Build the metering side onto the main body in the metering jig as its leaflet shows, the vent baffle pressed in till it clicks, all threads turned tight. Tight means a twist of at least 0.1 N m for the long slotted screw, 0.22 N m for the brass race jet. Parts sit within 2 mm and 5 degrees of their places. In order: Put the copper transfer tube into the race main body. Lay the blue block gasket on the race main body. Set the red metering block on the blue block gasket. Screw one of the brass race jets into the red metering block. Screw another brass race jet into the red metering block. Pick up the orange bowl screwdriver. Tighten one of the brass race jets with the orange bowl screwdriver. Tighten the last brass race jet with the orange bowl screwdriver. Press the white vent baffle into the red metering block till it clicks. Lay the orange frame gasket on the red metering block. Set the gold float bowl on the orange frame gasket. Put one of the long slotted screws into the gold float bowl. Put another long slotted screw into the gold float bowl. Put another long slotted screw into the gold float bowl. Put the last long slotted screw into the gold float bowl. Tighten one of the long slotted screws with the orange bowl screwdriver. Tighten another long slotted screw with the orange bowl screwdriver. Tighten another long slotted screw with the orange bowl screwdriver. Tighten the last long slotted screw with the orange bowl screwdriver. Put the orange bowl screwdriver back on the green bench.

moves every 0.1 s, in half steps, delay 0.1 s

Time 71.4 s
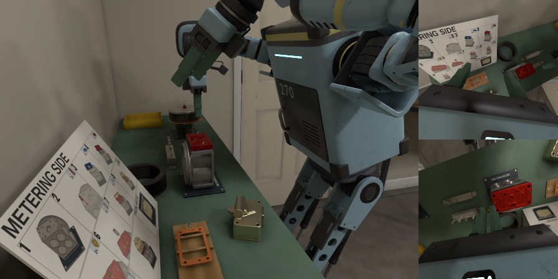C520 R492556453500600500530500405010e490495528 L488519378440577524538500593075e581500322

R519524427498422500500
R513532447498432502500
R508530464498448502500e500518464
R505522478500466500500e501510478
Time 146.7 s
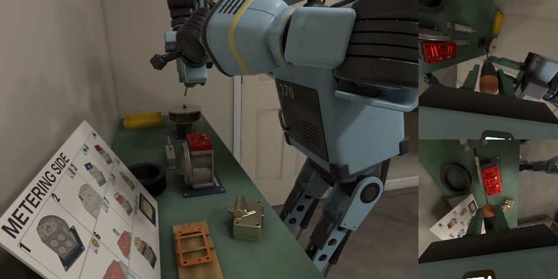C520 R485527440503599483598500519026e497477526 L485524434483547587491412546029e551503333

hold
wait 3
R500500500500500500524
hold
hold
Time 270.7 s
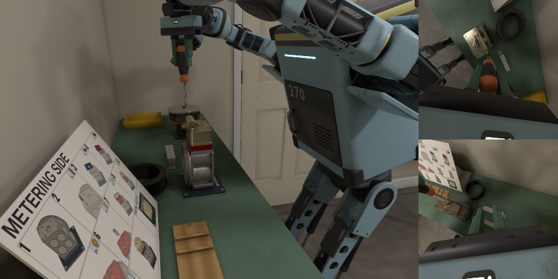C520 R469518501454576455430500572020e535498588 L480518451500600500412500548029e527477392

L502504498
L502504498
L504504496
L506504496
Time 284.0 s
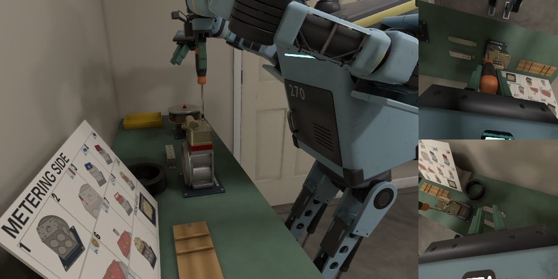C520 R469518501454576455430500572020e535498588 L493520454501600501518501402029e522489386

L498496500498492502500e506480502
L500488502498476500500e516456503
L500488502498436500500e524442502
L502492502500400500500e522450500
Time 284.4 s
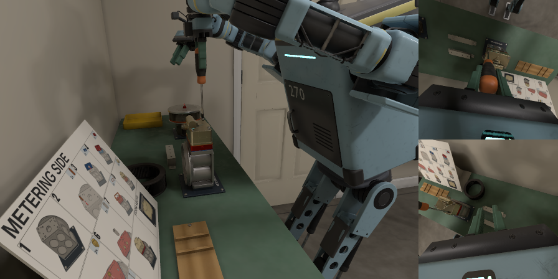C520 R469518501454576455430500572020e535497588 L493519454501600500532500405029e525481386

L500500502500384500500
L498500504502382500500
L498498504502382500500
L500498502500382498500
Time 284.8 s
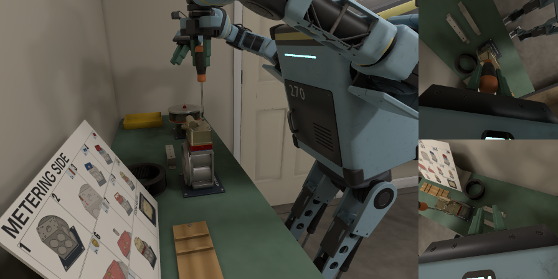C520 R469518501454576455430500572020e535498588 L493518454500600501593500462029e528476386

L500498502500380498500e516474505
L498500502500382500500
L498500500500388500500
L498498500500394500500
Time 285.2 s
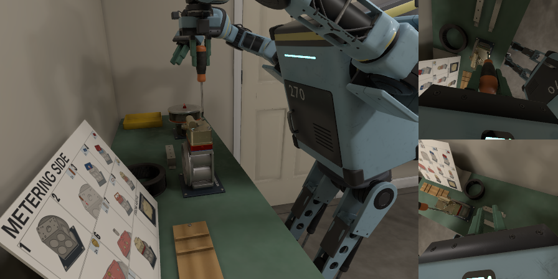C520 R469518501454576455430500572020e535498588 L493519455500600500588500548029e531470388

L498498502502392500500
L500500502502386498500
L500500500500382498500
L498500500500382498500
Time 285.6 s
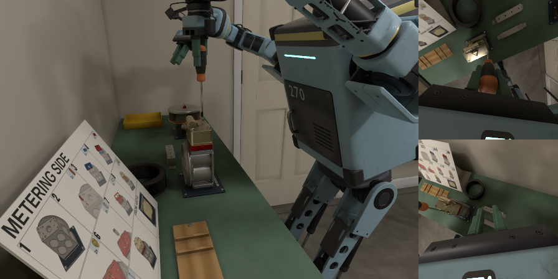C520 R469518501454576455430500572020e535498588 L493518455500600501523499597029e534466390

L500500500500416500500
L500502500500464500500
hold
hold
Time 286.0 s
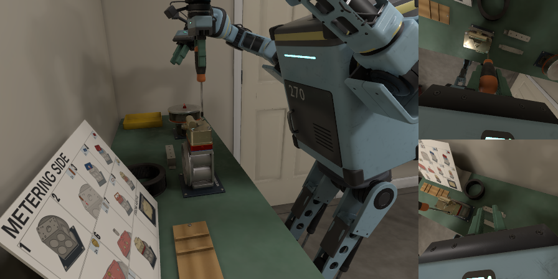C520 R469518501454576455430500572020e535498588 L492519455500600501474499597029e536464391

hold
L500502498500498500500
L500506494500496500500
L500506494
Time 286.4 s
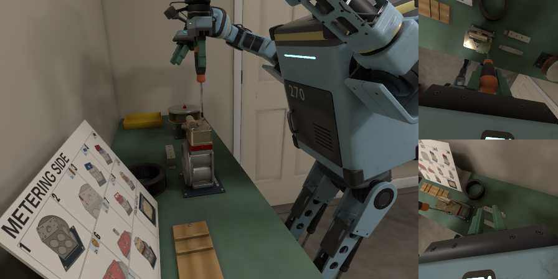C520 R469518501454576455430500572020e535498588 L492519454500600501473500596029e536464390

L500504498
L502504496
L503504492
L503504488
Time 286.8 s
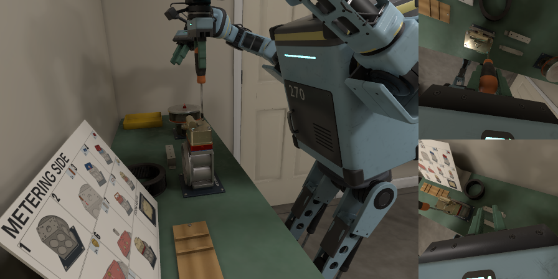C520 R469518501454576455430500572020e535498588 L493520454499600502472498596029e536463388

L503504486
hold
hold
L500506502494506500500
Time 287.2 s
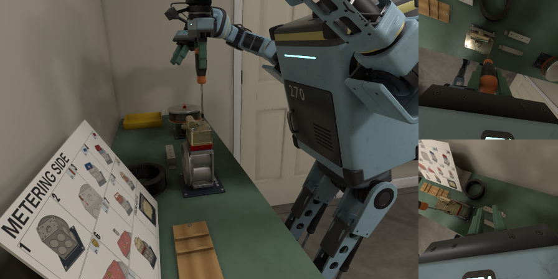C520 R469518501454576455430500572020e535498588 L493520452499600503472497596029e536463387

L497506508494514500500
L498504506496524500500
L500504502498530500500
L500504500500520500500
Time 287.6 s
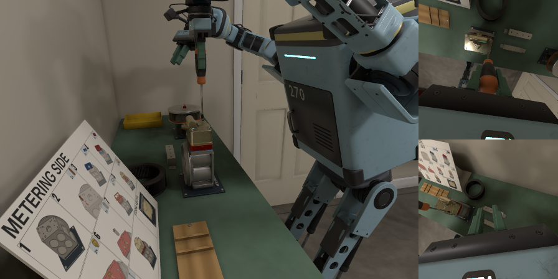C520 R469518501454576455430500572020e535498588 L493520454500600500488500599029e535465389

hold
hold
L500504500500544500500e492508499
L502504500500588500500
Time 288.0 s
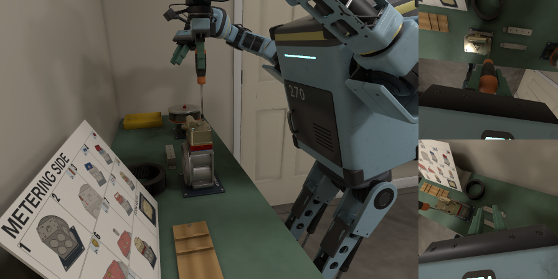C520 R469518501454576455430500572020e535498588 L493520454500600500503500600029e534466388

L502504500500606500500
L502504498500606500500
L500504498498606500500
L500504498498606500500e486522497
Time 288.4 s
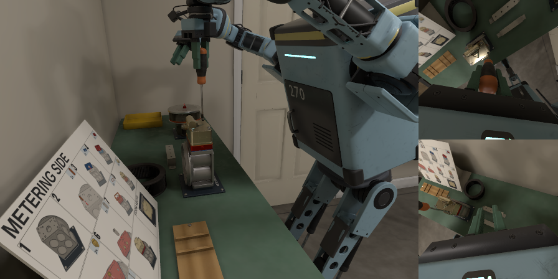C520 R469518501454577455430500572020e535498588 L493520454499600501573500568029e531471386

L500504498498606500500
L500504498498606500500
L500504496498606500500
L500504496498606500500
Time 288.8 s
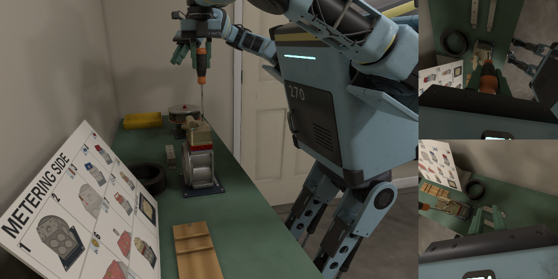C520 R469518501454576455430500572020e535498588 L493520454500600501600501496029e528476385

L498504496498606500500
L498504496498606500500e490520501
L498504498498608502500
L498502498498598502500
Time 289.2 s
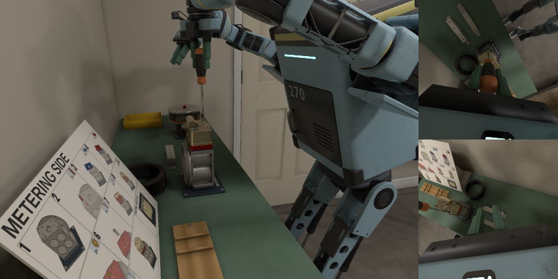C520 R469518501454576455430500572020e535498588 L493520454500600501567501425029e526481385

L498496498
L498488498498498500500
L500488500498442500500
L502494502500402500500e512474501
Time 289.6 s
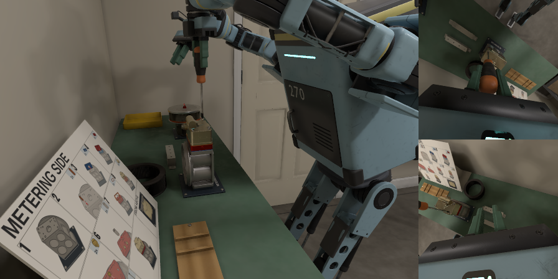C520 R469518501454576455430500572020e535498588 L493519454501600500564500423029e526481386

L500498502500384500500
L498498502500380500500
L498498502500380500500
L500500502502382500500e514472505
